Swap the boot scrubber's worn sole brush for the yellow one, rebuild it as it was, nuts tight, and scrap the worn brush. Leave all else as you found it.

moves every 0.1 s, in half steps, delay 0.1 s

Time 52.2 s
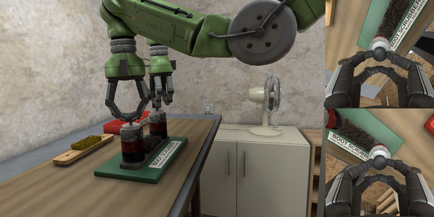C510 R497527428500600499472501596021t519482645i518519646m482503641r482494641e573477432 L478526380500600500600500509021t517518645i518481645m482495640r482504640e542488344

R502472501500526500500 L492474497500522500500
R492474527500550500500 L461478482500522500500
R481486558500572500500 L423486466500518500500e450472512
R470494583500594500500t501531484i500457474m500472481r500529481 L395492453500516500500e430470512
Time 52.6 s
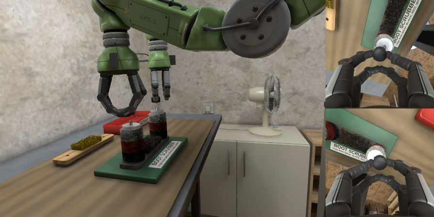C510 R496522432499600500498500600021t518482645i518519646m482503641r482494641e572476432 L472523377500600500600500496021t517518645i518481645m482495640r482504640e539485345

R461500594500612500500 L382496447502518501500
R460520585501618498500 L388516449502518501500
R464542570501620498500 L403538456499518502500
R470574550502620501500 L430572467498520503500
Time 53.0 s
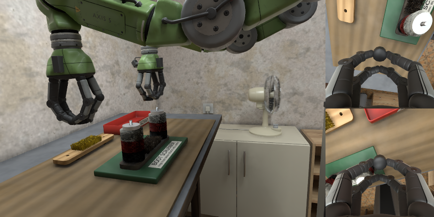C510 R488525450501600499571500571021t519482645i518519646m482503641r482494641e563478436 L448525367501600500599499484021t517518645i518481645m482495640r482504640e522480347

R474596533502618501500t499530485i500458475m500473482r500528482 L453598476500520503500
R481606521502610501500 L473612487500518503500
R483602515502598501500 L483610492500514503500
R488582509500570503500t500529485i500459476m500474483r500527483 L490588497500510503500
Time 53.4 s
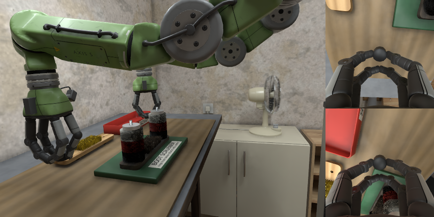C510 R482545457501600500600499495021t519482646i518519646m482503641r482494641e557489439 L438545363501600500595499470021t517518645i518481645m482495640r482504640e514485347

R494560505500542503500 L496560499
R499544502502520501500i500460476m500475483r500526483 L500542500500502503500
R503534500502508501500i500460477 L503532500
R504520498 L504518501
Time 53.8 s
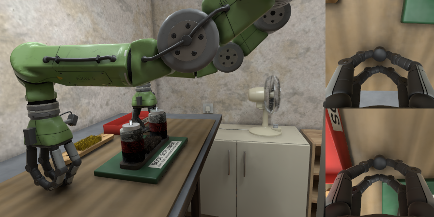C510 R480558458501600500594499467021t519482646i518519646m482503641r482494641e555493440 L437558362501600500594499467021t517518645i518481645m482495640r482504640e512489347

hold
L503500500
hold
Rt500522490i500468484m500480488r500521488 Lt501470484i499543474m500529480r500471479
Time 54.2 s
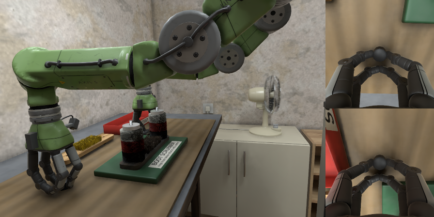C510 R481559458500600500594500467021t519482646i518519646m482503641r482494641e555494439 L437559362500600500594500467021t517518645i518481645m482495640r482504640e513489347

Rt500508498i500488497m500493497r500508497 Lt500489496i499517494m500511495r500489495
Rt500499500i500500501m500501500r500499500 Lt500501500i500500501m500501500r500500501
Rt500499500i500501500 Lt500501500i500499500m500499500r500501500
Rt500499499i500501499m500501499r500499499 Lt500501500i500499500m500499499r500501499
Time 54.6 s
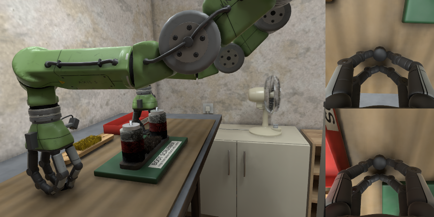C510 R480559458500600500594500467025t519480646i518520647m482505642r482492642e555494439 L437559362500600500594500467025t517521646i518479646m482493642r482506642e513489347

Rt500499499i500502499m500501499r500499499 Lt500501500i500499500m500499499r500501499
R502498501t500495500i500505500m500508501r500492501 L503498500t500505500i500495500m500493501r500507501
R502484501t500487500i500513500m500520504r500482503 L503484500t501513501i500486501m500481504r500520504
R502464497t499484501i500516501m500527505r500476504 L504466501t501518501i500478501m500474505r500527505
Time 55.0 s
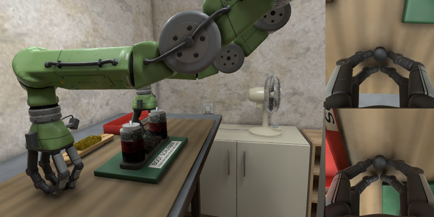C510 R480559458500600500594500467032t519476646i518524646m482510642r482487642e555494439 L437559362500600500594500467032t517525646i518477646m482489642r482511642e513490347

R509440482t499483500i500517500m500527503r500476503 L523440513t501517500m500474503r500526503
R517422465t500491500i500510500r500483501 L546422522t500508500i500491500m500483502r500517501
R524400453m500510500r500490501 L561402532m500491501r500509500
R527388442 L572392537m500496500r500505500
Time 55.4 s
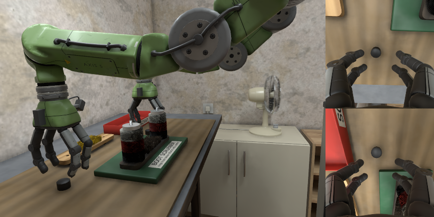C510 R482546454500600500594501467067t518458646i518541646m482539646r482461646e557492438 L443546365500600500594500467068t518542646i518458647m482461646r482539646e517489347

R528392433 L582394545m500498500
R529408426 L589408548
R529440429e519462482 L592436550
R526472437e521476486 L594466552
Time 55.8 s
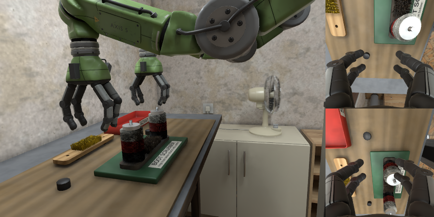C510 R488524440499600501594501467068t519458646i518542646m482541646r482458647e561486434 L460525375499600500594501467068t518542647i518458647m482459647r482542646e528485348

R525504441e520496487 L585498547
R521528446 L571524539
R515556464e509512494 L545554524e530528490
R505576484 L521578511
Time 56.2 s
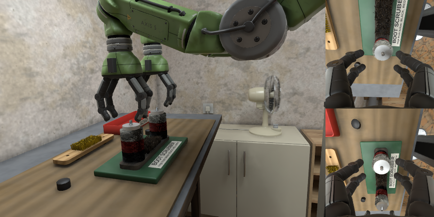C510 R493527428500600501594500467068t519458646i518542646m482541646r482458647e566485431 L476526384499600500594501467068t518542647i518458647m482459647r482542646e539485346

R502586494 L508590503
R501584498 L503586502
R503568500 L503570500
R504550501 L504550498
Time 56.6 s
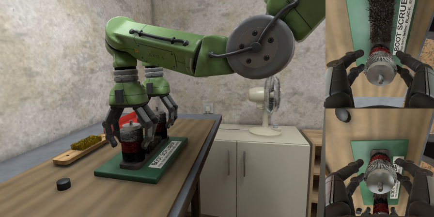C510 R493545427501600500594499467068t519458646i518542646m482541646r482458647e569490431 L477545385501600499594499467068t518542647i518458647m482459647r482542646e542493345

R504526501 L504526498
R503508500
hold
hold
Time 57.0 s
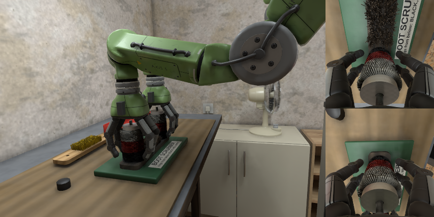C510 R493550427500600500594500467068t519458646i518542646m482541646r482458647e570493431 L478550385500600500594500467068t518542647i518458647m482459647r482542646e543495344

R500504500t500503501i500497501m500497501r500503500 L500504500t500497500i500503500m500503500r500497500
Rt500509501i500492501m500491501r500508500 Lt500492500i500508500m500508500r500492500
Rt500512500i500488500m500488500r500512500 Lt500488500i500512500m500512500r500488500
Rt500512500i500488500m500488500r500512500 Lt500488500i500512500m500512500r500488500
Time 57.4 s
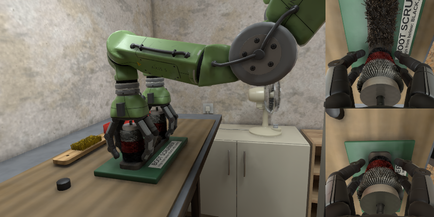C510 R493550427500600500594500467057t519464647i518537647m482536647r482463647e569493431 L477550385500600500594500467058t518537647i518463647m482463647r482537646e542496344

Rt500503499i500496499m500496499r500504499 Lt500499500i500502500m500502500r500498500
R503498500t500509497i500486496m500486496r500513496 L503498500t500494498i500510497m500510497r500491498
Rt500518494i500474491m500474491r500525491 Lt500485495i500522493m500523493r500479494
Rt500523492i500468488m500468488r500531488 Lt500477492i500532488m500533488r500468488
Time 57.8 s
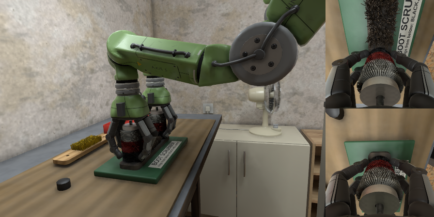C510 R493550427500600500594500467043t519470646i518529646m482529646r482471646e570493431 L477550385500600500594500467043t518530646i518471646m482470646r482530646e543496344

R503496500i500470489m500470489r500530490 L503496500m500531489
R503486500r500529490 L503486500i500528490m500529489
R501470498t499521493 L503472500i500528490
R500446500 L501446498m500529489r500470489
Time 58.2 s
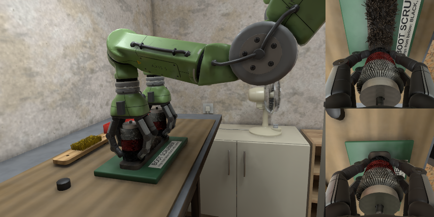C510 R493549427500600500594500467040t520472645i518528646m482527646r482472645e570493431 L477549385500600500594500467040t519528645i518472645m482472646r482528645e543495344

R502424501 L501424498
R503414500 L503412500
R503412500 L502412501
R503420500 L502420501500500500500
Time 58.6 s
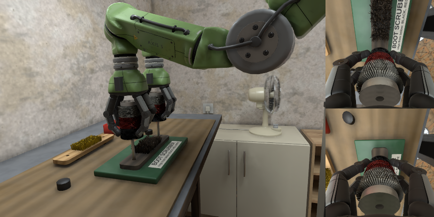C510 R493533427500600500594500467040t520472646i518528646m482527646r482472645e569488431 L477533385500600500594500467040t519528645i518472645m482472646r482528646e541491345

R502432501 L503434500e495452504
R501460498 L501460498e499462502
R501484498
hold
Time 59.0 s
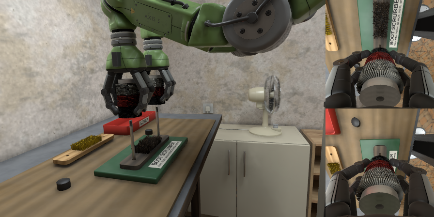C510 R493522427500600500594500467040t520472646i518528646m482527646r482472645e567481431 L477522385500600500594500467040t519528645i518472645m482472646r482528646e540482346

hold
hold
hold
R503496500 L506496499
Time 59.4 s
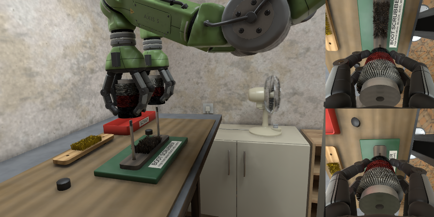C510 R493522427500600500594500467040t520472646i518528646m482527646r482472645e567481431 L477522385500600500594500467040t519528645i518472645m482472646r482528646e540482346

R503494500 L504494498
hold
hold
R503498500
